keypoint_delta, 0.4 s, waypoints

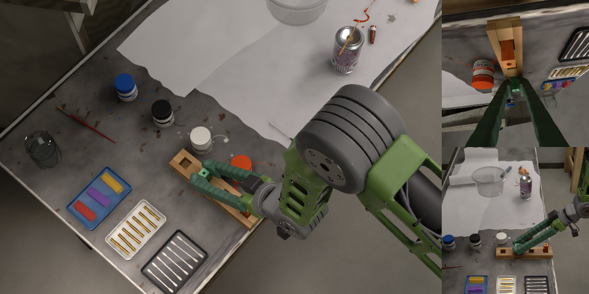R -102 1376 560, -58 64 50, -65 0 -76, 17. Camera 1433, -5 91 41, 100 5 0

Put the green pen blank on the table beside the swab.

R505460503488499489510499514
